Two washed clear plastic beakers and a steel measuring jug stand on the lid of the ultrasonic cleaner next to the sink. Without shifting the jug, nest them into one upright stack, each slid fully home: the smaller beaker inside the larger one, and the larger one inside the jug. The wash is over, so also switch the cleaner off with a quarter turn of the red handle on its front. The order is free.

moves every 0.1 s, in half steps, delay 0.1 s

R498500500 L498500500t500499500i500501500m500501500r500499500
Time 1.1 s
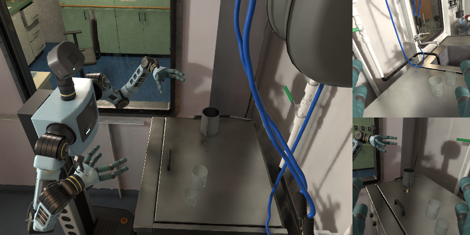C539 R444679420558507581582489443112t519434631i519566631m481566631r481434631e376739396 L496683552558507419420525446112t519566631i519434631m481434631r481566631e417740597

L500502496t500488500i500512500m500512500r500488500
L503506488502502502500t500488500i500512500m500512500r500488500
L512512473505504506500t500489500i500511500m500511500r500489500
L520522454507506511500t500489500i500511500m500511500r500489500
L532532435510506517500t500496501i500505501m500505501r500495501
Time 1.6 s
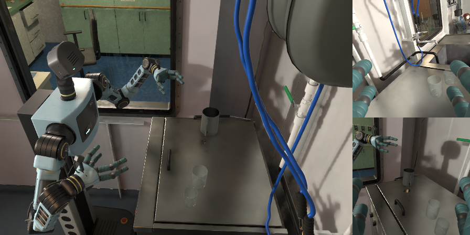C539 R444679420558507581582489443112t519434631i519566631m481566631r481434631e376739396 L497685549556509418419524447090t519553631i519446631m481446631r481554631e418739597

R496498500 L538544414512506521500t500486500i500523500m500523500r500477500
L543550402514506525500t500497499i500503499m500503499r500497499
L546554393515504527500t500502499i500498499m500498499r500502499
L546554389515502527500t500504499i500494499m500494499r500506499
L546552387515500527500t500501500e577480461
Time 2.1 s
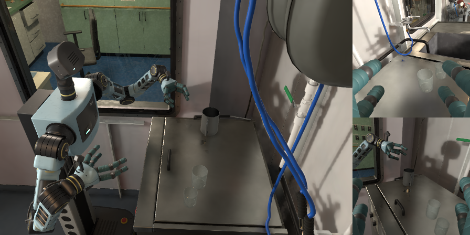C539 R444679420558507581581489443112t519434631i519566631m481566631r481434631e376739396 L507695530549526417413514453075t519546631i519455631m481455631r481545631e427734598

L544550385515500527500e577484445
L541548382514498525500
L537546380516496525500
L531544377516494523500
L527542377516494523500
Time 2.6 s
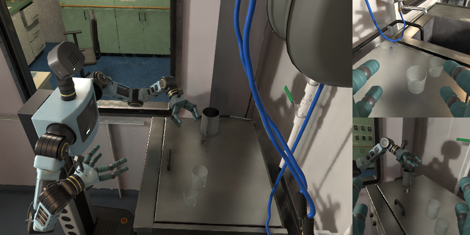C539 R444679420558507581581489443112t519434631i519566631m481566631r481434631e376739397 L516707505543544421412502453075t519546631i519454631m481454631r481546631e443730587

L523542375516494523500
L519544376518492520500
L512546374520490518500
L506550375520490518500
L501556377522490516500
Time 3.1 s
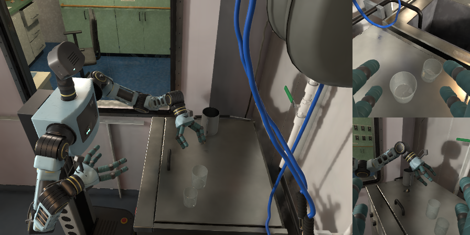C539 R444679420558507581581489443112t519434631i519566631m481566631r481434631e376739397 L521717478539560430415495448075t519545631i519454631m481454631r481546631e455725567

L497562382524488516500
L495568386525486514500
L494576394525482514500
L491582402525480514500
L493582420525476512500
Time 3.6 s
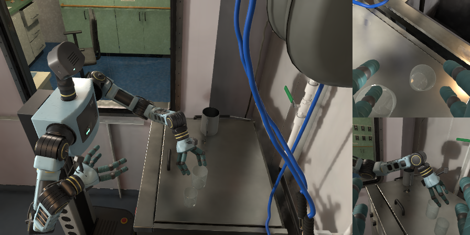C539 R444679420558507581581489443112t519434631i519566631m481566631r481434631e376739397 L521732453536576446421495439075t519545631i519454631m481454631r481546631e459718543

L494576438523476508500
L496560460516480504500
L498542476510484503500
L497524490506490501500
hold
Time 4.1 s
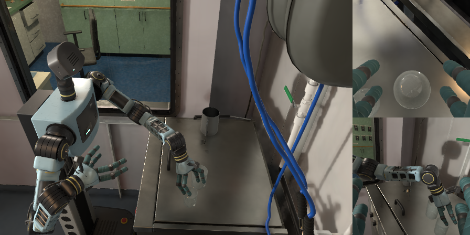C539 R444679420558507581582490443112t519434631i519566631m481566631r481434631e376739397 L521746442538584463431499428075t519545631i519454631m481454631r481546631e455710525

L496502500
hold
hold
hold
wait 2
L497496506
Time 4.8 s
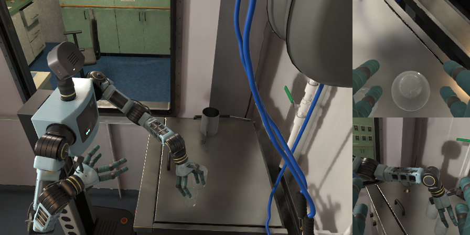C539 R444679420558507581582489443112t519434631i519566631m481566631r481434631e376739397 L521747442539585464432500427075t519545631i519454631m481454631r481546631e454710523

L495496507
hold
hold
hold
L498504502
L498512502
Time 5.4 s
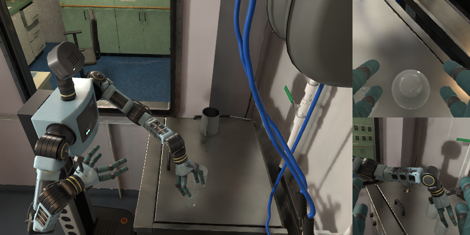C539 R444679420558507581582489443112t519434631i519566631m481566631r481434631e376739397 L521747442539585464432500427075t519545631i519454631m481454631r481546631e454710524

L498522502
L498530504
L498534504
L496532504t500495500i500505500m500505500r500495500
L496526502
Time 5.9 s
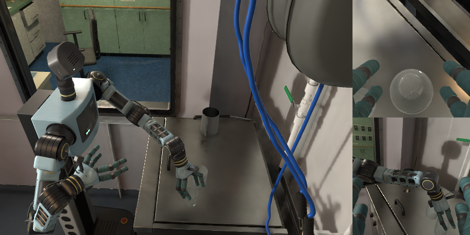C539 R444679420558507581582489443112t519434631i519566631m481566631r481434631e376739397 L521753442539585464432500427075t519545631i519454631m481454631r481546631e453712524

L496520502t500495500i500505500m500505500r500495500
Lt500495500i500505500m500505500r500495500
Lt500495500i500505500m500505500r500495500
Lt500499500i500502500m500502500r500498500
Lt500494499i500510499m500510499r500490499
Lt500489498i500518497m500519497r500481497
